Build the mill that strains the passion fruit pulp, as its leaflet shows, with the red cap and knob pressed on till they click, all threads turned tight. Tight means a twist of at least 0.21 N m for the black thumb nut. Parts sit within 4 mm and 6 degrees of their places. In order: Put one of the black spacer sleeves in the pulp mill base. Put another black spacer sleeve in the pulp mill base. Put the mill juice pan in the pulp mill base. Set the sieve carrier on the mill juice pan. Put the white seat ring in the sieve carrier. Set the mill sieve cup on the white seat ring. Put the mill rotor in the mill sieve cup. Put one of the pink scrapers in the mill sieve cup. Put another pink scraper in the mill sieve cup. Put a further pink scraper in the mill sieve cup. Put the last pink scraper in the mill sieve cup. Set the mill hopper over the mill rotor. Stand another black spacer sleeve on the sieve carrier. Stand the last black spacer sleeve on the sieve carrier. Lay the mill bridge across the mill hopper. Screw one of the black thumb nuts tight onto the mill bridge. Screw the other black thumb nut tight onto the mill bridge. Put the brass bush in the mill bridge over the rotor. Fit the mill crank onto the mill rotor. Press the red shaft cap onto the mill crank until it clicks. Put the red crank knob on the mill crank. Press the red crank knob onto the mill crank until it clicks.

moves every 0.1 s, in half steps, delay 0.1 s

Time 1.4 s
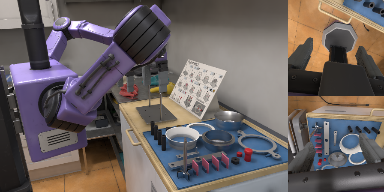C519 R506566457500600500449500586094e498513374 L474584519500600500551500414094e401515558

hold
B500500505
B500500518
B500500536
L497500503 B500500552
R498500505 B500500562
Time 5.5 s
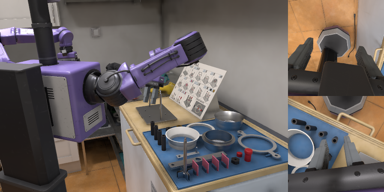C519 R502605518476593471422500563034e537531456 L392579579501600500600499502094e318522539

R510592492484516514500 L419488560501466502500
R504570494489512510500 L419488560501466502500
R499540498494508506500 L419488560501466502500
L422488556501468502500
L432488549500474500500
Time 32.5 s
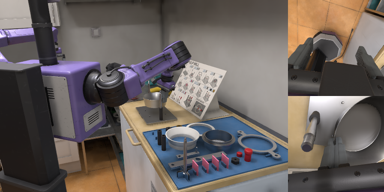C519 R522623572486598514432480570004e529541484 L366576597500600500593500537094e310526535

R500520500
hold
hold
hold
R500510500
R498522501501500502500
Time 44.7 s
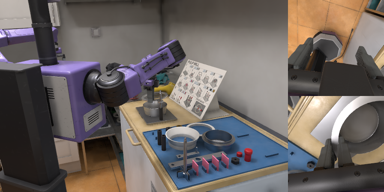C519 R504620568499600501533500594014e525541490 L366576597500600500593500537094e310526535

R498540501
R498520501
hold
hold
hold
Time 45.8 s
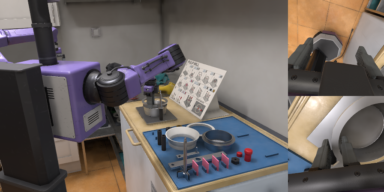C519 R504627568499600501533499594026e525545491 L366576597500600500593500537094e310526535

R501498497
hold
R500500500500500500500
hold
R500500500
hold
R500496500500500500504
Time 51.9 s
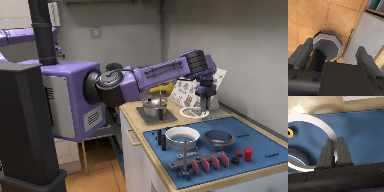C519 R571620538499600500593500537013e541547461 L366576597500600500593500537094e310526535

R431396564500526500500
R428402567498528501500
R424408573498528501500
R419414577500526500500
R414424581500526500500
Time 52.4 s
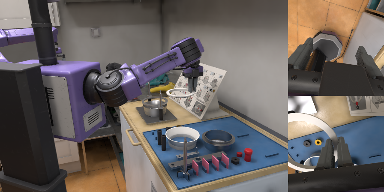C519 R557599551500600500598500517013e536537470 L366576597500600500593500537094e310526535

R410434584500526500500
R407452587500526500500
R407474587500526500500
R414506581500524500500
R425536572502524499500
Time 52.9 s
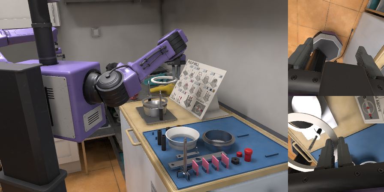C519 R538588569500600499600500498013e525532485 L366576597500600500593500537094e310526535

R440572559502524499500
R454598545503524501500
R470616529503524501500
R482618517503522501500
R492602507502516499500
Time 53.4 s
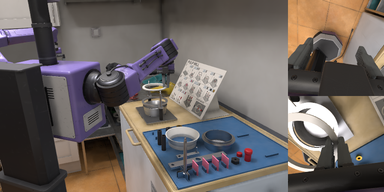C519 R526605580500600500598500481013e519540496 L366576597500600500593500537094e310526535

R498576501
R500544500500504500500
hold
R500506500
hold
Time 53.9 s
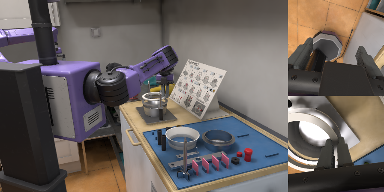C519 R526617580500600500597500475013e519547498 L366576597500600500593500537094e310526535

hold
hold
R502512499
R500524500501500502500
R499530498
R499526498
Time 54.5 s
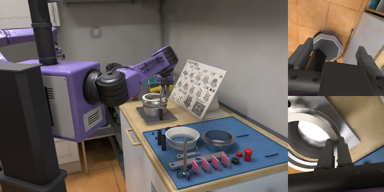C519 R526619580499600500597501475013e519548498 L366576597500600500593500537094e310526535

R500522500
R500520500
hold
hold
hold
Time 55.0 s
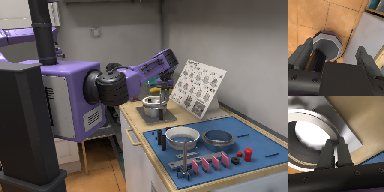C519 R526624580499600500597501475013e519550498 L366576597500600500593500537094e310526535

R500502500500500500513
hold
hold
hold
hold
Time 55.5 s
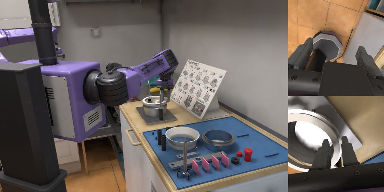C519 R526624580498600500597502475026e519551498 L366576597500600500593500537094e310526535

hold
R500480500
R502456499
R502420499
R501396497
R501382497
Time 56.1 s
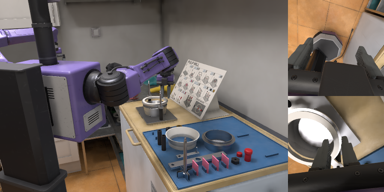C519 R526616580499600500597501475026e519548498 L366576597500600500593500537094e310526535

R501384497
R502404499
R500428500
R500458500500500500500
hold
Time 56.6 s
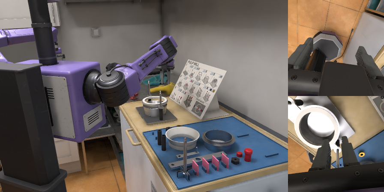C519 R526595580499600501597501475026e518538496 L366576597500600500593500537094e310526535

hold
hold
hold
B500500503
B500500513
B500500527
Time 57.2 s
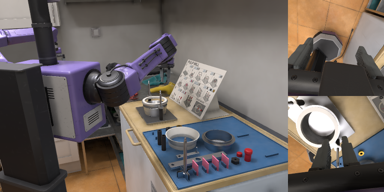C519 R526594581499600501597501476026e517537496 L366576597500600500593500538094e310526535

R496500501 L496500499499498498500 B500500541
R494498502 B500500553
R494498502 B500500564
R496498501 L497500499500500500500 B500500571
L497500499 B500500575
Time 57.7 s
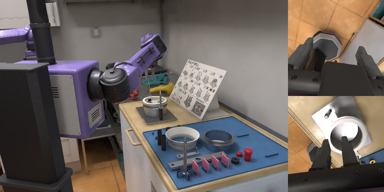C519 R496594602498600500600502496026e505537518 L336576585500600500582500557094e295526512

R498500501 B500500577
B500500576
B500500572
B500500565
B500500556
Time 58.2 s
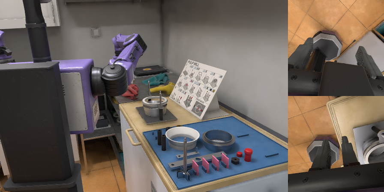C519 R457594619499600500598501521026e488537538 L306576564500600500566500575094e284527486

R504500499 B500500545
L504498501 B500500531
R506500500 B500500517
R506500500 L506498504 B503500505
B510500500
